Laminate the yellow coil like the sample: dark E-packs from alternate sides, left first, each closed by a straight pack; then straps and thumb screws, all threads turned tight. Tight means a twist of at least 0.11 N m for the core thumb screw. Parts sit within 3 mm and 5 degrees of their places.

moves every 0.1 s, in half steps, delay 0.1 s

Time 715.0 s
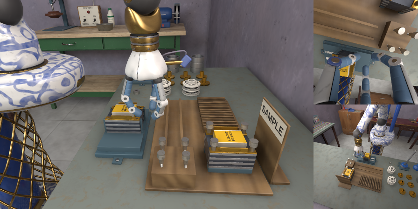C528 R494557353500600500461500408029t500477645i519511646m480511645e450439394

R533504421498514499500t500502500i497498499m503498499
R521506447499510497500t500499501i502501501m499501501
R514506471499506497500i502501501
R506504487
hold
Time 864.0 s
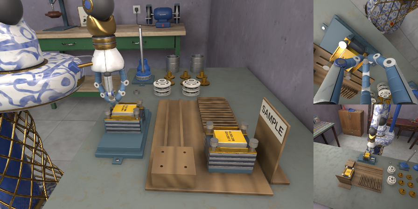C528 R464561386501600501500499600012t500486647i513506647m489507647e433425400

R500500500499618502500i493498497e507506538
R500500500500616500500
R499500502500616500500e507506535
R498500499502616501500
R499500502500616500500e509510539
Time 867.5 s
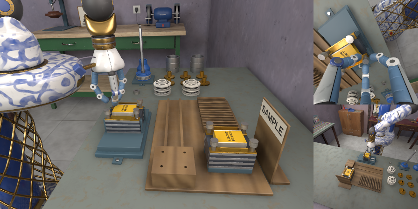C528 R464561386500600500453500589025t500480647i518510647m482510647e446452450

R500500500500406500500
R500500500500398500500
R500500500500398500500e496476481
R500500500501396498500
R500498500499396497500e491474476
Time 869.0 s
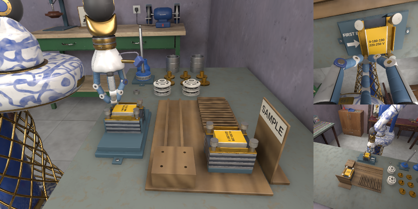C528 R464562386500600499432499427013t500485647i512507647m488507647e443440438

R500500500500528500500t500525484i471483476m530482475
R500498500500546500500m530482475
R501498498500562500500i470484476m528482476
R502498497500574500500t500524484m525481477e507522523
R502498497500580500500t500523485i468486476
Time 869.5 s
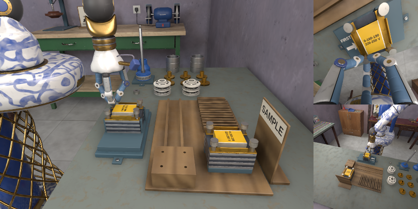C528 R464562386500600500409500459009t500487646i513505646m492508645e444443442

R502498497500580500500
R500498496500576500500
R499498497499566502500e504520519
R499498497499552502500i468486476m525479477
R499498497500536500500
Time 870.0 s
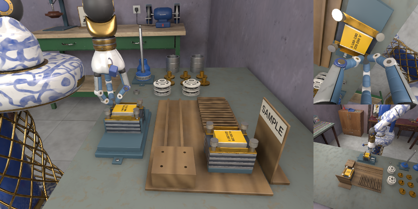C528 R464562386500600500403500525009t500487646i513505646m492508645e445448446

R499498497500520500500
hold
hold
R499496497500504500500t500518489i475489483m520485484
R499494497500506500500t500506497i491496496m507494496
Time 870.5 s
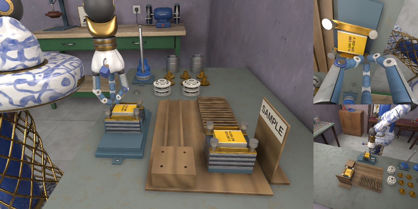C528 R464562386500600500407500537009t500487646i512505646m492507645e445448447

R499494497500506500500t500499500i501500500m499500500
R499494497500500500500t500499500i501501500m499500500
R499496497500480500500t500499499i501501499m499500499
R499496497498456499500t500498499i501501499m499500499e495492492
R499498497498428499500t500497500i503502500m498501499
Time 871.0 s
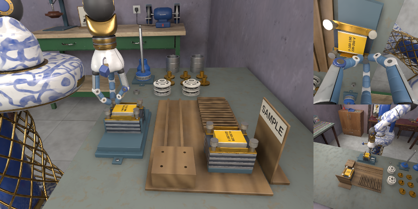C528 R464561386500600500405500530014t500485646i514506646m488509646e445447446

R500500500500404500500t500497500m499502499
R500500500500396500500t500499500i502501500e493476474
R500498500501398498500t500499500i501501500m497501500
R499498502500416500500t500499501i500502501m497500501
R500500500500440500500t500501501i498501501m499498501
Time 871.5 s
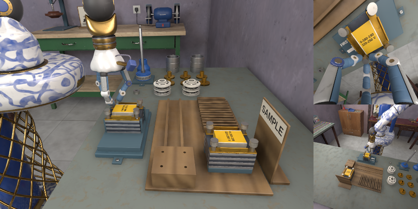C528 R464561386500600500412500452020t500482646i517507646m487511645e443442440

R500502500500470500500t500503501i496500501m502497501
R500502500t500504500i495498500
Rt500505500i495498500m504497500
R500502500t500505500i495498500m504497500
R500502500500502500500t500506497i492495495m508495495
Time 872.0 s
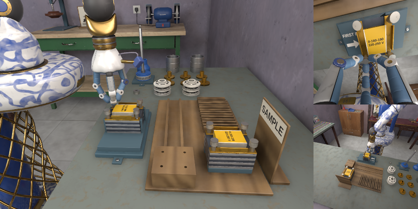C528 R464562386500600499429500430013t500485647i513507647m487508647e442439437

R500502500500504500500t500515491i481488486m520488486
R500502500500504500500t500523485i472484477m528484477
R500500500500504500500
R500498500500504500500t500523485i472484477m528484477
hold
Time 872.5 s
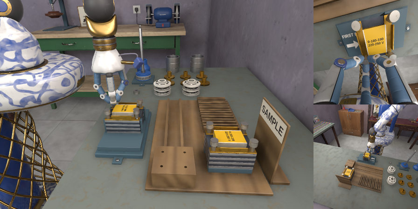C528 R464562386500600499427500432009t500487646i511506645m490507645e443440438

Rm528483477
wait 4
R498496499
hold
hold
R498496499500526500500e502510513
R499496497500554500500
R499496497500564500500
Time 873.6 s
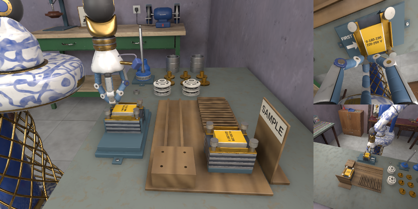C528 R464562386500600500418500443009t500487645i512505645m490507645e443441439

R499496497500558500500
R499496497500538500500i470485477m526482478
hold
hold
R499496497500522500500
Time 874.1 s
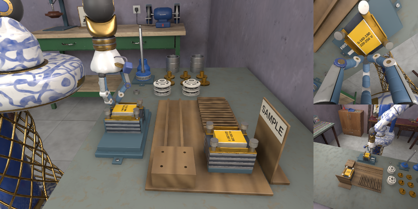C528 R464562386500600500404500473009t500487645i512505646m490507645e444443442

R499496497500546500500e503514518
R499496497500554500500
R499496497499548502500i470486476m526481477
R499496497500530500500
hold
